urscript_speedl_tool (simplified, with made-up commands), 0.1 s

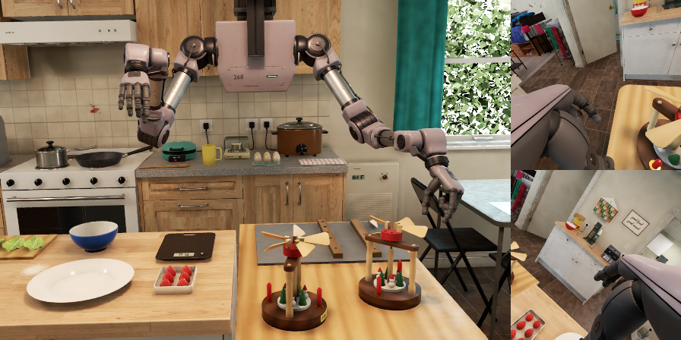R -309 134 1334, 5 97 -25, 18 -26 -95, 96, tips 15 -12 123, 26 105 124, 5 106 125, -16 106 122, -40 102 103. L 495 420 1297, -34 93 -13, -59 -11 80, 33, tips 15 -14 124, 23 -80 126, 5 -43 74, -11 -40 66, -27 -37 59. Base. Camera 1485, 0 21 98, 100 2 0

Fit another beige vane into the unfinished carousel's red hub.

right: speedl(in_tool([0.000, 0.000, 0.000, 0.00, 0.00, 0.00]), a=5)
right: rq_move(0)
right: set_thumb([0.000, 0.000, 0.000])
right: set_index([0.000, 0.000, 0.000])
right: set_middle([0.000, 0.000, 0.000])
right: set_ring([0.000, 0.000, 0.000])
right: set_little([0.000, 0.000, 0.000])
left: speedl(in_tool([-0.167, 0.137, 0.084, -0.23, 0.37, 0.48]), a=5)
left: rq_move(129)
left: set_thumb([0.000, 0.035, 0.000])
left: set_index([0.003, -0.035, 0.000])
left: set_middle([0.000, 0.000, 0.000])
left: set_ring([0.000, 0.000, 0.000])
left: set_little([0.000, 0.000, 0.000])
set_base([0.000, 0.000, 0.00])
